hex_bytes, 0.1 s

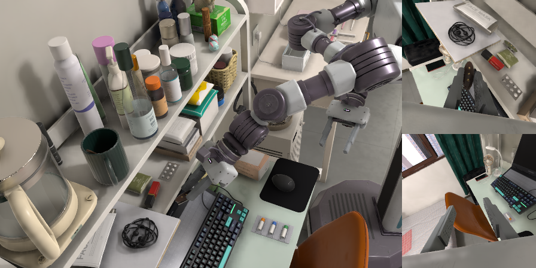R 293 847 774, -50 41 -76, -81 10 58, 60. L -120 771 581, -73 61 -31, -39 0 92, 21. Camera 1248, -7 69 72, 99 11 0

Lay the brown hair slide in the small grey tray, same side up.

8008008008008008006CC7FE7F87F4800800800D79
